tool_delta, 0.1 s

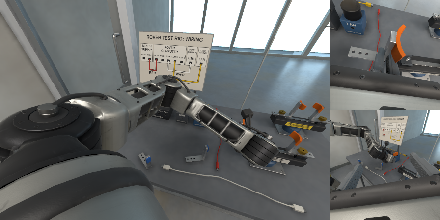R 397 179 -9, -48 7 87, 85 -20 49, 110. L 282 384 342, 28 58 77, 94 1 -35, 7. Base. Head 52 38. Camera 1329, 0 62 79, 100 0 0

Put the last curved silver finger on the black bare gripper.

R500500500 L500560489502500498493 B500500500
